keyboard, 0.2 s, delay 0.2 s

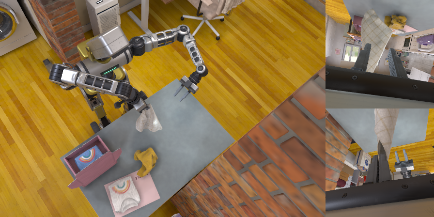R 14 1113 522, 47 88 8, -47 17 86, 2. L 202 1318 689, -63 47 -62, 70 0 -71, 36. Base. Camera 1546, 8 90 42, 100 -8 0

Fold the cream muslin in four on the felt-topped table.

R> d3 w2 k4 e1 j1 x2 L> a7 f7 w4 k1 j2
